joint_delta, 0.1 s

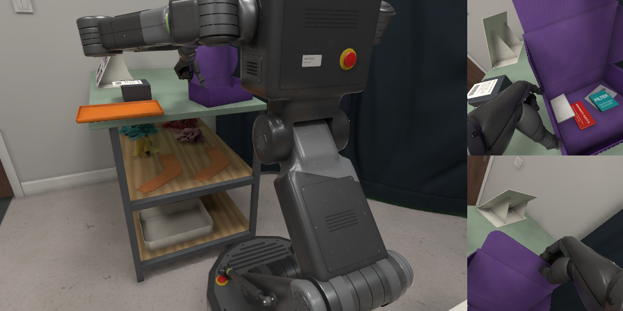R joints 114 13 -102 74 67 -53 60, 653 28 1103, 29 8 -95, 92 25 30, 0, tips 16 40 124, 26 52 125, 4 53 125, -10 42 56, -22 42 51. L joints 80 51 -86 116 43 -65 96, 516 147 909, 10 -36 -93, -96 -26 0, 71, tips 15 13 122, 15 -103 124, 6 -44 75, -10 -40 66, -21 -39 59. Torso joints 267. Base. Camera -611 444 1148, 83 -35 -44, -38 -93 2

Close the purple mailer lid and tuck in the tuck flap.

R501543476614328519662500t502531484i494485493m500484490r500500500l501499501 L493496495497495502502485t498494501i500512502m500500500r500500500l500500499 B500500500
